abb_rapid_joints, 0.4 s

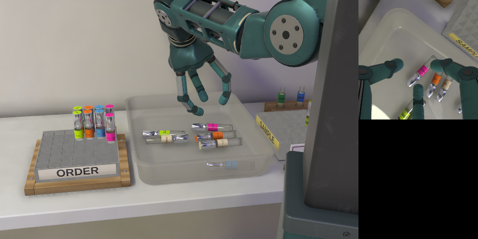R joints -56 16 81 -34 -73 -156, 387 276 65, 12 -35 -93, -89 -46 6, 49, tips 0 -36 153, 27 16 153, -27 16 153. Torso joints 812. Base. Camera -459 135 427, 88 21 -43, 24 -97 1
MoveAbsJ [-56.4,16.0,80.8,-34.2,-73.0,-156.1], vmax, fine, tool0;
g_MoveTo 49.0;
Set_thumb [0.0,-35.9,152.6];
Set_index [27.0,15.6,153.0];
Set_middle [-27.0,15.6,153.0];
Set_torso [811.8];
Set_base [0.0,0.0,0.0];

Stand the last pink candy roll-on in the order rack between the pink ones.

MoveAbsJ [-58.4,23.1,67.0,-33.2,-75.2,-164.9], vmax, fine, tool0;
g_MoveTo 24.1;
Set_thumb [0.0,-25.1,151.7];
Set_index [15.5,8.4,151.0];
Set_middle [-15.4,8.3,151.1];
